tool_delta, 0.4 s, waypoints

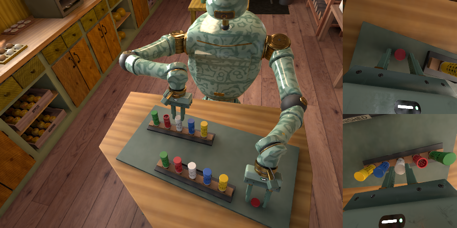R -43 685 607, -6 98 -16, -93 0 36, 27. L 215 778 270, -18 87 -46, -93 0 36, 46. Base. Camera 808, -8 74 67, 99 11 0

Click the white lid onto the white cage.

R501500500500500500514 L500500500 B500500500
